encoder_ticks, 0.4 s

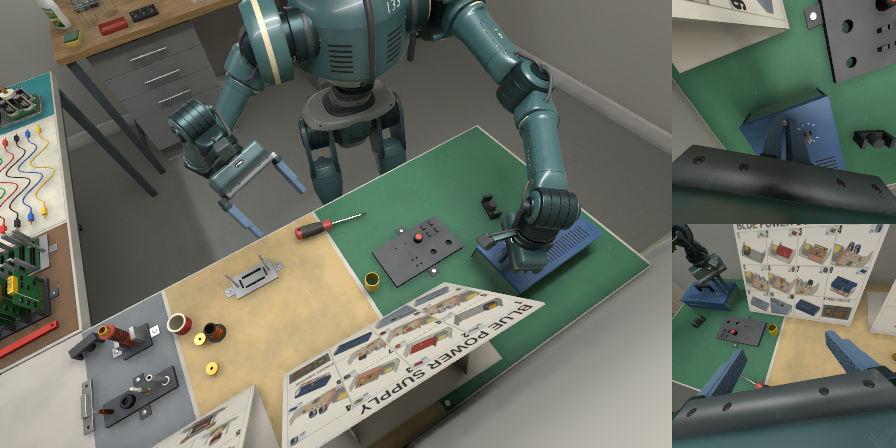R joints 16 45 19 129 -106 93 -5, 432 -294 257, 63 43 -64, 57 -82 1, 110. L joints 76 10 -71 42 -111 91 -81, 621 129 79, 0 0 -100, -93 37 0, 8. Torso joints 442. Base. Camera 800 -251 747, -52 8 -85, 31 95 -9
2231,2562,2260,3521,841,3111,1992,110,2917,2160,1240,2531,780,3081,1123,8,442,0,0,2048

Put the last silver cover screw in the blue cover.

2230,2562,2262,3521,841,3111,1991,110,2934,2164,1192,2531,828,3064,484,0,442,0,0,2048
